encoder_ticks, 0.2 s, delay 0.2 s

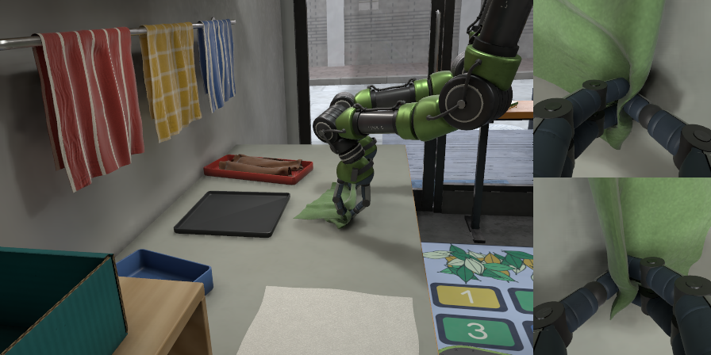R joints -10 9 73 0 -111 -1, 479 -153 26, 19 3 -98, 97 18 19, 0, tips 0 -7 146, 12 5 147, -12 4 147. L joints -22 8 74 17 -108 34, 441 55 27, 16 3 -99, -97 -18 -16, 0, tips 0 8 146, 12 -3 147, -12 -4 147. Torso joints 748. Base. Camera 161 1120 515, 40 -85 -33, -91 -40 -6
1937,2150,2877,2043,789,2040,0,0,-7,146,12,5,147,-12,4,147,1797,2140,2890,2241,821,2436,0,0,8,146,12,-3,147,-12,-4,147,748,0,0,2048

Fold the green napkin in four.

1937,2150,2877,2042,789,2039,2,0,-12,146,12,11,147,-12,11,147,1797,2139,2890,2240,821,2436,2,0,12,146,12,-11,147,-12,-11,147,748,0,0,2048
